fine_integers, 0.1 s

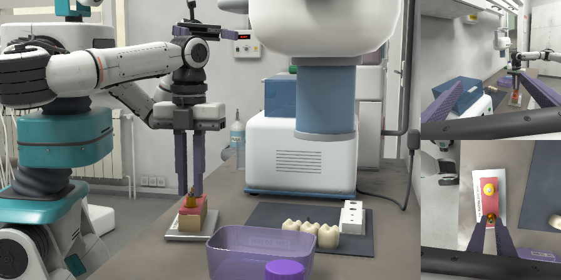R 392 -340 929, 0 0 -100, 98 -22 0, 19. L 394 174 1230, 35 -93 -7, -93 -35 7, 128. Base. Camera 512 -1358 1203, -8 98 -17, 100 8 -1
39230,-33984,92938,24522,19606,3,1931,39447,17447,122967,15485,-9995,13795,12800,0,0,0

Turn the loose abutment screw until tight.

39242,-33990,92932,19480,24623,11,1931,39434,17469,122979,15487,-9996,13798,12800,3,-2,1
